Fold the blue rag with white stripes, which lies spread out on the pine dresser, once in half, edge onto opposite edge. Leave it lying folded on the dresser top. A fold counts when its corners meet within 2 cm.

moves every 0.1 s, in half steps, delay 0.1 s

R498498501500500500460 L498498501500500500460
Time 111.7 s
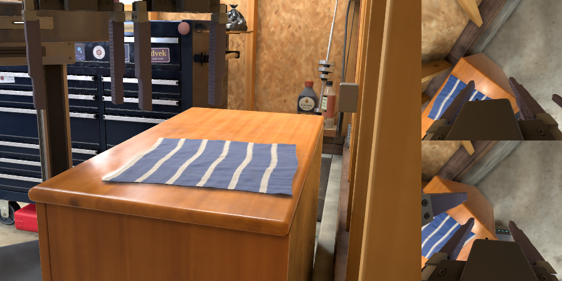C514 R461521389500600500411500454080e443458406 L492521389500600500411500454080e480458411

R499498510500496500460 L504498510500500500460
R502498525500490500460 L511498521499500498460
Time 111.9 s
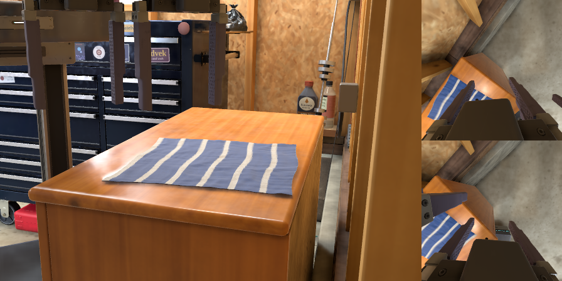C514 R461521389500600500411500454080e443458406 L492521389500600500411500454080e480458411

R506498546501482497500 L520496539497498499500
R507496567502472496460 L529496557497498499500
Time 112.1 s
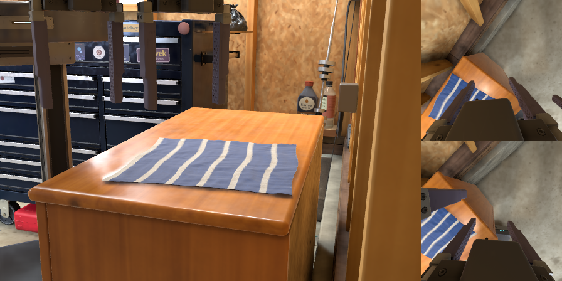C514 R462521392500600500414500450069e443458408 L493521392501600500411500454077e481458413

R508496580502466496466 L537496569496498498460
R509498585501464497500 L539496572498498497466
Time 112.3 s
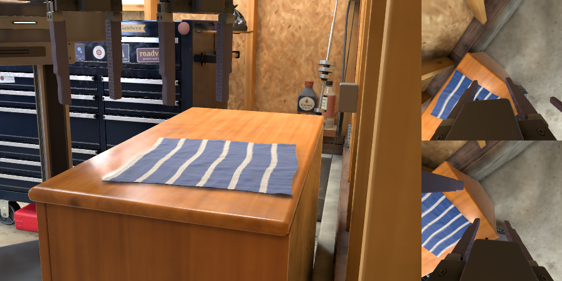C514 R463521400501600501420502440051e443458414 L497521398501600499412500453059e483458419

R511498585501464497500 L540496574498498497500
R510498586502464496500 L540498574496498498500
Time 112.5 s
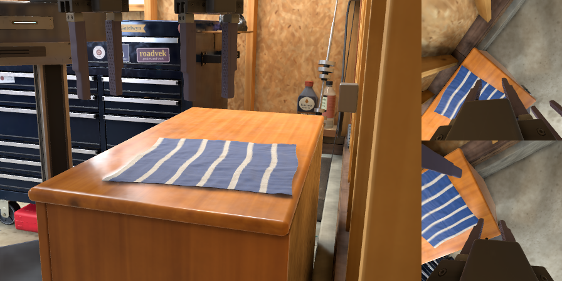C514 R464521409502600501428503430033e443458422 L501521406502600498412500452041e486458427

R510498586501464494500 L540498574496498498500
R509498585501464494500 L539496572
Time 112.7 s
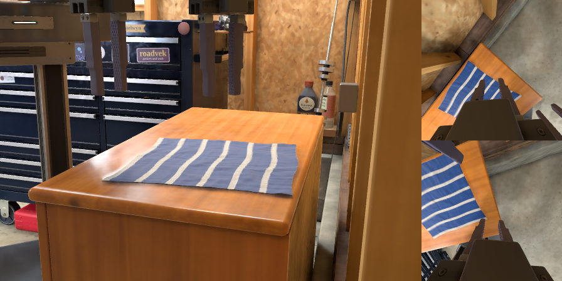C514 R465521418503600502438504421030e443458429 L506521414502600496412500452030e489458435

R509498585500464496500 L540498574498498497500
R510498583500464496500 L539498572496498498500
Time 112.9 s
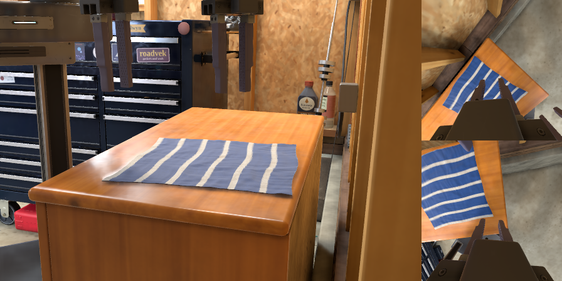C514 R466521427505600503450505414030e442458437 L510521422503600495413500451030e492458442

R511496585501464494500 L539496572496498498500
R510496583501466494500 L541496571
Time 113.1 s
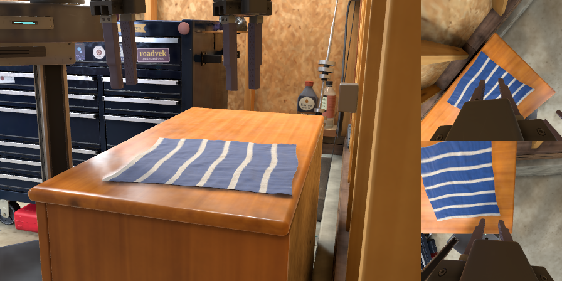C514 R467521436506600503462505408030e442458445 L514521429504600493413500451030e495458450

R509496585500466496500 L541496571498498497500
R509498585500464496500 L539498572498496497500
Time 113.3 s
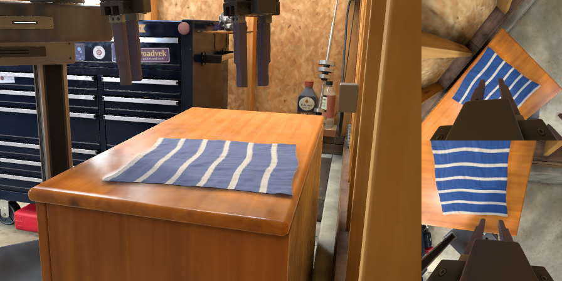C514 R469521445507600504474506404030e442458452 L519521437504600493413500450030e498458458

R510498586500464496500 L540498574496496498500
R510498583500464496500 L539498572
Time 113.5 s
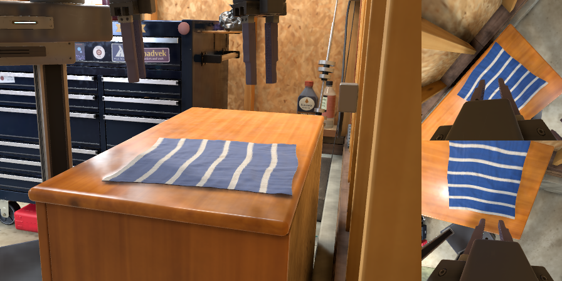C514 R470521454508600505487506401030e442458460 L523521445505599492414500449030e500458465

R510496583500464496500 L539496572496498498500
R510496583500464493500 L539496572
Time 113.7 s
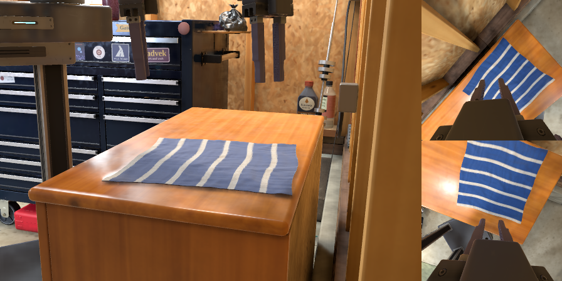C514 R471521463509599506501506400030e442458467 L528521453506599490414500448030e504458473

R509496585500464493500 L539496572498498497500
R509498585498464494500 L541498571498498497500
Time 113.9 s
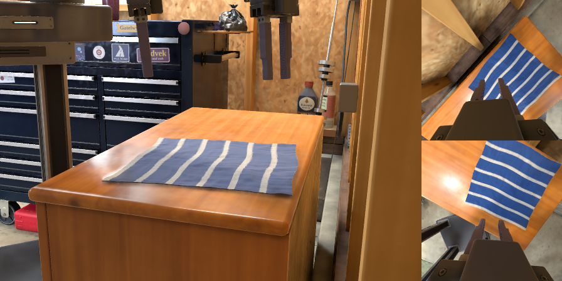C514 R472520472511599507514505401030e442458474 L532520460507599489415500448030e507458480

R510496583498464494500 L541496571498498497500
R510496583498464494500 L541496571497498499500
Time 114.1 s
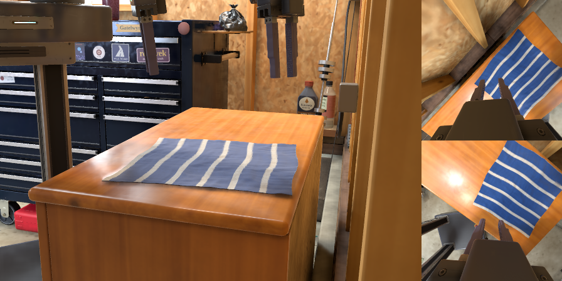C514 R474520481512599507527504404030e442458481 L537520468508599488415500447030e510458487

R508496580498466494500 L537496569497498499500
R508496576498470494500 L535496566498498497500
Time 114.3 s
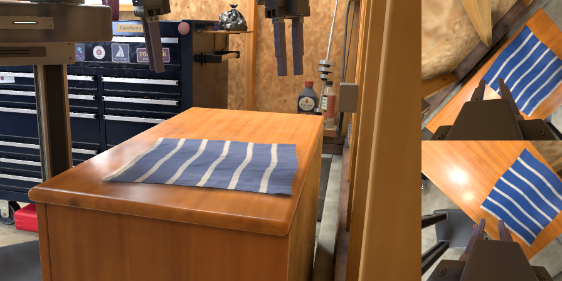C514 R475520490513599508540502408030e442458488 L541520476508599487415499447030e513458494

R505496561500476496500 L528496551498498497500
R502496541500482496500 L518496536
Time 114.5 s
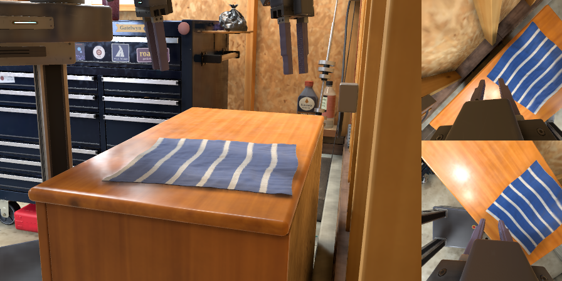C514 R476520498514599509550501413030e442458495 L545520483509599486416500446030e516458501

R502498522499490498500 L510498520
R500498507500496500500
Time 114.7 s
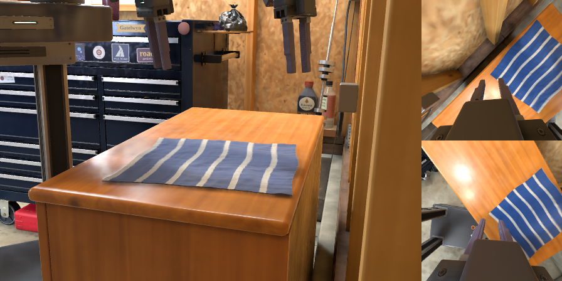C514 R476520502515598509554500416030e442458499 L547520486509598485416500446030e517458504

hold
hold
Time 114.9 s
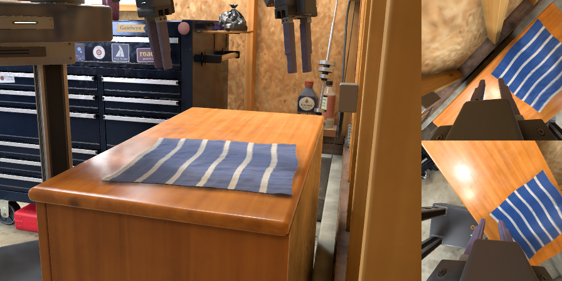C514 R476520502514599509555500417030e442458500 L547520486509598485416500446030e518458505

R497498499
hold
hold
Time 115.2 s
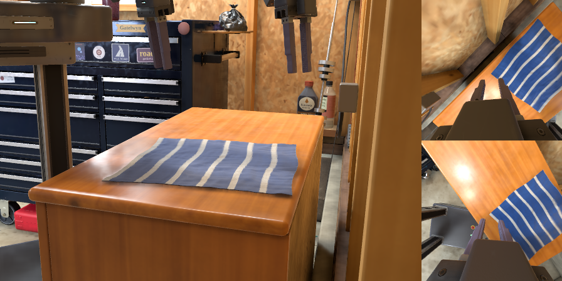C514 R476520502514599509555500417030e442458499 L547520486509598485416500446030e518458505

R496498498 L496498498
hold
hold
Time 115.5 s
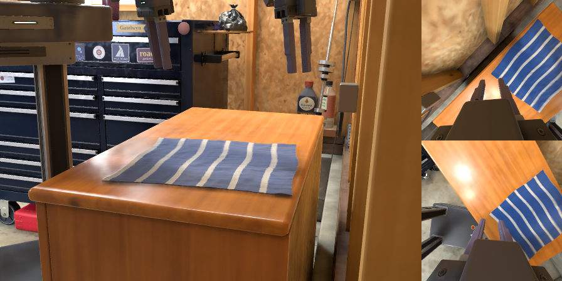C514 R476520502514599509555500417030e442458499 L547520486509598485416500446030e518458505

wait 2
R497506499e500508500 L499506498e500508500
R497520499e500524500 L499520498e500524500
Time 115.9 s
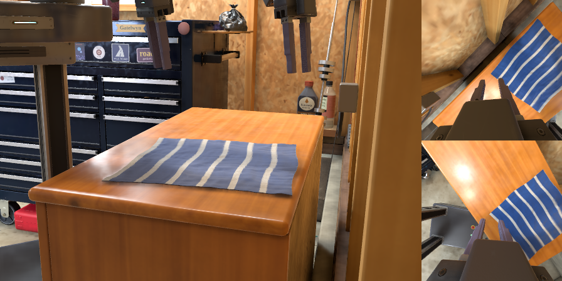C514 R476520502514599509555500417030e442458499 L547520486509598485416500446030e518458505

R499538498e500536500 L499538498e500536500
R500550500e503544501 L497550499e502544499
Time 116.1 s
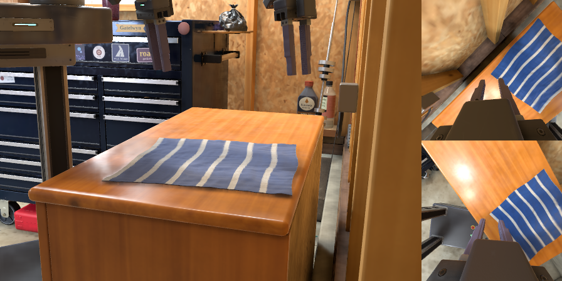C514 R476522502514599509555500417030e442460499 L547522486509598485416500446030e518460505

R499558498e504546502 L497558499e502546496
R497558499e504544502 L497556499e502544496
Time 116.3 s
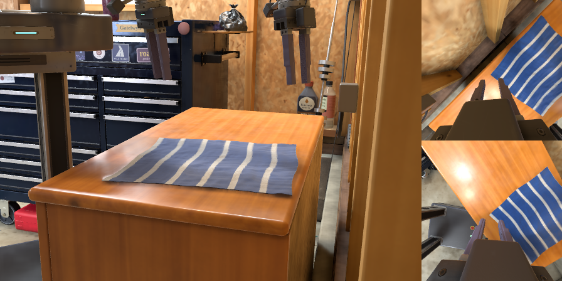C514 R476527502514599509555500417030e442465499 L547527486509599486416500446030e518465505

R497556499e501544502 L499556498e502544499
R498556501e500544500 L500556500e502544499
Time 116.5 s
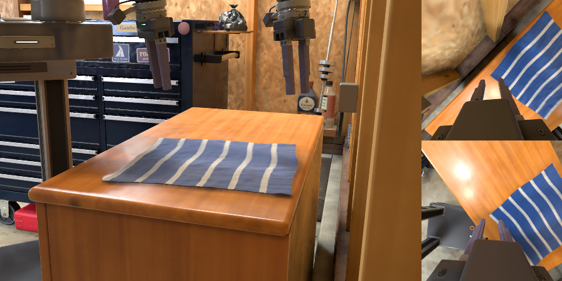C514 R476532502513599509555500417030e443470500 L547532486509599486416500446030e518470504

R500556500e500544500 L500556500e500544500
R499554498e500544500 L497554499e500544500
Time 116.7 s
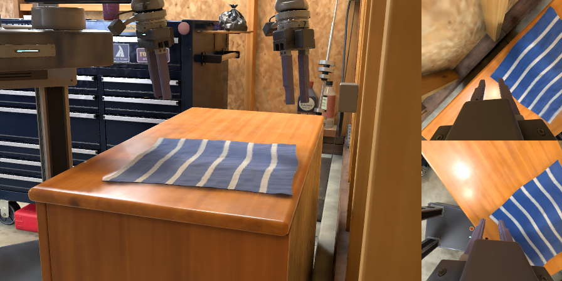C514 R476537502513599509555500417030e442475500 L547537486509599486416500446030e518475504

R499552498e499544498 L497552499e498544501
R497544499e496546498 L497544499e498546504
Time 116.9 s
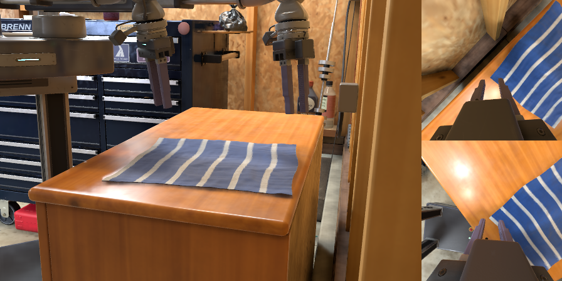C514 R476542502513599509555500417030e443480500 L547542486509599486416500446030e518480505

R497530499e496532498 L499528498e498532504
hold
